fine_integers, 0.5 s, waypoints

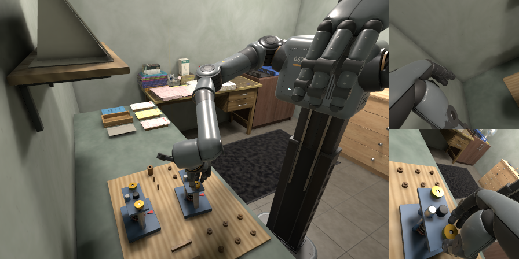R 539 -142 150, 1 0 -100, -92 -40 0, 29, tips 17 23 123, 25 67 124, 6 70 124, -13 40 67. L 579 179 586, 0 0 -100, -100 -1 0, 96, tips 17 13 122, 29 -106 123, 6 -107 125, -18 -107 121. Base. Camera 917 281 674, -57 -66 -48, -76 65 1
53881,-14151,14953,-26280,17150,-59,2868,1696,2330,12331,2533,6663,12380,560,7032,12443,-1313,4048,6652,57938,17945,58618,22264,-22117,-38,9600,1686,1262,12196,2906,-10596,12349,560,-10688,12460,-1799,-10703,12099,0,0,0

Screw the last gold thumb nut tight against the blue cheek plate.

53861,-14223,14578,-26259,17173,-90,2087,1697,2835,12331,2565,6530,12474,560,6532,12443,-1337,4009,6641,57964,17962,58644,22164,-22239,-99,9600,1684,1262,12196,2906,-10596,12349,560,-10688,12460,-1799,-10704,12098,-12,0,-7
